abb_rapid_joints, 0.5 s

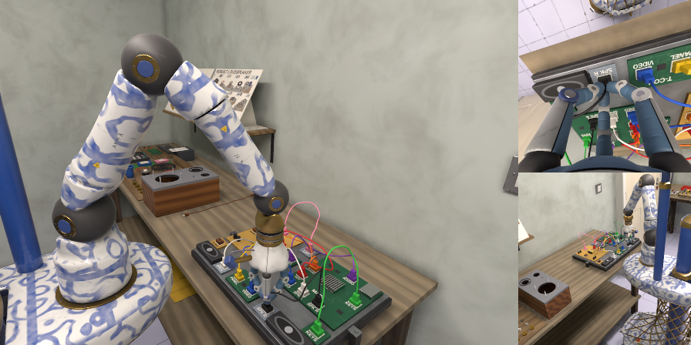R joints 49 25 18 123 -14 33 -66, 374 -213 92, 1 0 -100, 71 70 0, 2, tips 0 -9 147, 10 6 147, -6 2 145. Torso joints 564. Base. Camera 17 -637 588, 57 75 -33, 80 -60 2
MoveAbsJ [49.3,25.3,17.6,122.9,-13.7,33.2,-66.4], vmax, fine, tool0;
g_MoveTo 2.4;
Set_thumb [0.0,-8.8,146.8];
Set_index [10.3,6.0,146.9];
Set_middle [-6.4,2.5,145.2];
Set_torso [563.5];
Set_base [0.0,0.0,0.0];

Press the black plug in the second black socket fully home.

MoveAbsJ [49.3,25.3,17.6,123.0,-13.7,33.1,-66.4], vmax, fine, tool0;
g_MoveTo 17.6;
Set_thumb [0.0,-15.3,145.6];
Set_index [15.3,8.9,146.9];
Set_middle [-18.3,9.9,151.2];
Set_base [-0.1,0.0,0.0];
